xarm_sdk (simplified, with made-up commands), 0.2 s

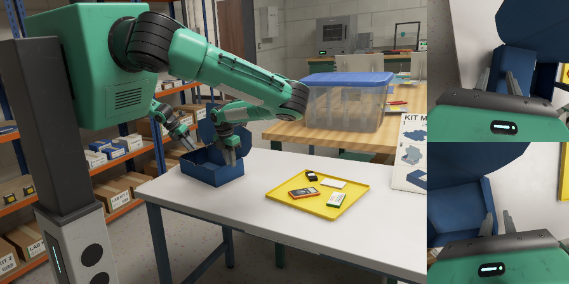R 502 -88 90, 11 -1 -99, -14 -99 -1, 25. L 552 182 95, 38 -37 -85, -14 -93 34, 38. Base. Camera -438 -880 590, 70 65 -31, 65 -75 -9
right.set_servo_cartesian([501.9, -88.0, 90.2, -179.7, -6.3, -8.0])
right.set_gripper_position(191)
left.set_servo_cartesian([552.1, 182.1, 94.9, 158.0, -23.6, 0.7])
left.set_gripper_position(295)
base.move(0.0, 0.0, 0.0)

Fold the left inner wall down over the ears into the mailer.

right.set_servo_cartesian([500.4, -88.3, 79.6, -180.4, -6.2, -8.0])
right.set_gripper_position(198)
left.set_servo_cartesian([548.9, 169.1, 81.7, 157.2, -27.8, 3.1])
left.set_gripper_position(294)
